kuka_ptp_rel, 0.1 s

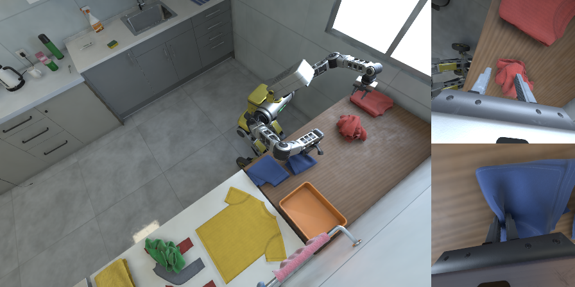R joints 113 24 -114 108 -74 81 91, 384 -100 19, -3 -17 -99, -24 -96 17, 12. L joints 124 61 -100 85 105 -111 -64, 435 377 202, 1 0 -100, 100 1 1, 51. Torso joints 241. Base. Camera 507 -867 1345, -43 29 -86, 73 67 -14

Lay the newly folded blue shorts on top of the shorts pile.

R: PTP_REL {A1 0.02, A2 0.31, A3 0.02, A4 0.10, A5 0.10, A6 0.05, A7 -0.25}
R: GRIP(8.7)
